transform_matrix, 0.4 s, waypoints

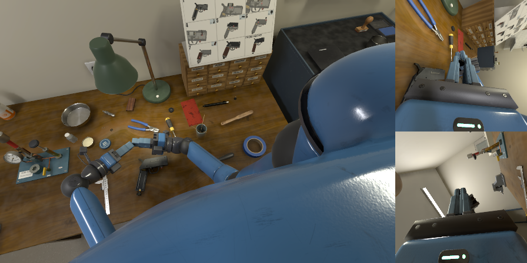R 483 51 169, 44 86 26, -16 36 -92, 2. L 469 78 183, 43 -81 -40, -25 -53 81, 15. Base. Head -29 63. Camera 86 -31 872, 40 -22 -89, -48 -88 0
right matrix: 0.883 -0.165 0.440 0.483 -0.361 0.361 0.860 0.051 -0.301 -0.918 0.259 0.169; gripper: 0.002
left matrix: 0.870 -0.245 0.428 0.469 0.251 -0.527 -0.812 0.078 0.425 0.814 -0.396 0.183; gripper: 0.015
base: 0.000 0.000 0.000
head: -0.505 1.098

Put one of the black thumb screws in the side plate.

right matrix: 0.885 -0.158 0.438 0.483 -0.364 0.354 0.862 0.051 -0.291 -0.922 0.256 0.169; gripper: 0.018
left matrix: 0.867 -0.244 0.435 0.468 0.255 -0.535 -0.806 0.078 0.429 0.809 -0.401 0.183; gripper: 0.010
base: 0.000 0.001 0.001
head: -0.504 1.098
